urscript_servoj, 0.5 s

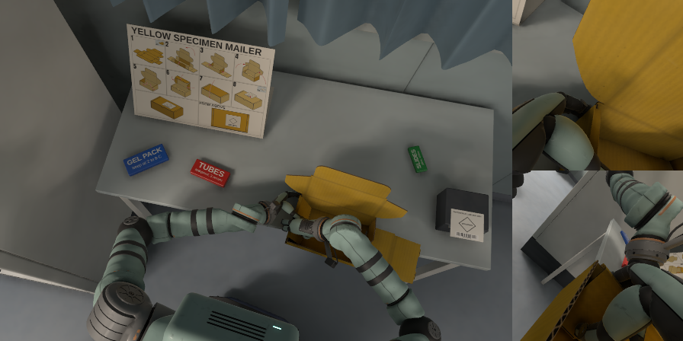R joints 47 39 -49 104 94 -70 -18, 428 -28 835, 8 10 -99, -4 99 10, 35, tips 13 17 104, 17 66 105, 4 64 105. L joints 40 32 -53 105 32 -50 146, 497 -31 854, 13 -94 -32, -83 -28 47, 81, tips 11 8 103, 18 -87 105, 4 -88 105. Torso joints 239. Base. Camera 130 -23 2070, 33 13 -94, 37 -93 0
servoj([0.8174, 0.6729, -0.8475, 1.8168, 1.6485, -1.2186, -0.3205]) # right
rq_move(143) # right
set_thumb([0.013, 0.017, 0.104]) # right
set_index([0.017, 0.066, 0.105]) # right
set_middle([0.004, 0.064, 0.105]) # right
servoj([0.6907, 0.5637, -0.9173, 1.8280, 0.5646, -0.8653, 2.5514]) # left
rq_move(0) # left
set_thumb([0.011, 0.008, 0.103]) # left
set_index([0.018, -0.087, 0.105]) # left
set_middle([0.004, -0.088, 0.105]) # left
set_torso([0.239])
set_base([0.000, 0.000, 0.0000])

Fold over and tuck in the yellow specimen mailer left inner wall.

servoj([0.8073, 0.6643, -0.8446, 1.8228, 1.6145, -1.1984, -0.2966]) # right
rq_move(216) # right
set_thumb([0.014, 0.031, 0.102]) # right
set_index([0.017, 0.055, 0.104]) # right
set_middle([0.004, 0.053, 0.103]) # right
servoj([0.6903, 0.5630, -0.9171, 1.8273, 0.5631, -0.8645, 2.5513]) # left
set_thumb([0.013, 0.006, 0.104]) # left
set_index([0.017, -0.087, 0.106]) # left
set_base([0.000, 0.000, -0.0001])
